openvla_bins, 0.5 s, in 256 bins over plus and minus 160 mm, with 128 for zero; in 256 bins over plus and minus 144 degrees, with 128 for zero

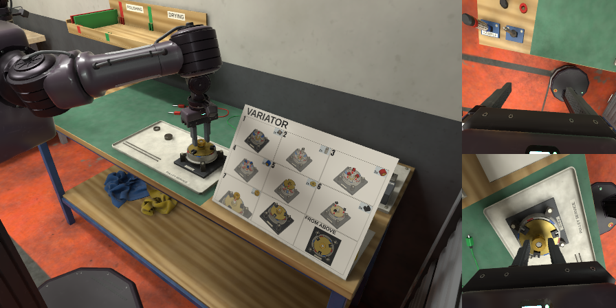R -100 -46 1086, -1 83 55, -82 31 -47, 35. L -795 -352 1202, 0 83 55, 86 29 -43, 110. Base. Camera 661, 0 -83 -56

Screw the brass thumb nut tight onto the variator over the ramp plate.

128 128 128 128 82 97 82 128 128 128 128 128 128 255 128 128 128
